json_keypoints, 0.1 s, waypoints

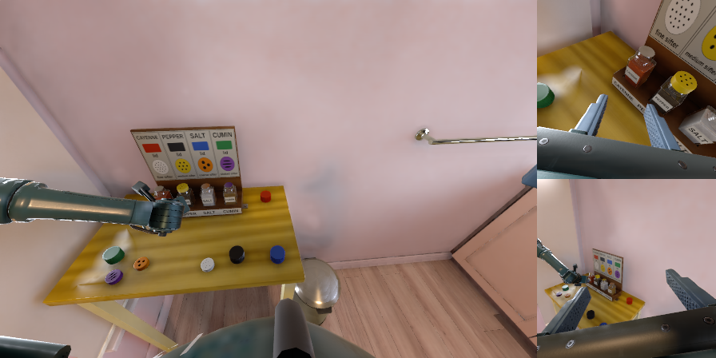R 300 -256 1367, 67 74 -7, 72 -63 28, 110. L 461 371 1015, 54 58 -61, 73 -68 1, 55. Base. Camera 115 8 1444, 78 8 -62, 10 -100 0
{"right": {"points": [218.9, -344.5, 1375.6, 252.7, -214.9, 1349.3, 346.6, -297.3, 1385.3]}, "left": {"points": [395.8, 301.5, 1088.9, 487.9, 345.3, 1015.5, 433.2, 395.9, 1014.8]}, "base": [0.0, 0.0, 0.000]}

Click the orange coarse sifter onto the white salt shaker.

{"right": {"points": [219.0, -344.4, 1375.9, 252.8, -214.8, 1349.6, 346.7, -297.2, 1385.5]}, "left": {"points": [345.6, 303.9, 1061.1, 424.7, 365.9, 985.7, 360.1, 403.0, 985.3]}, "base": [0.0, -0.1, 0.000]}
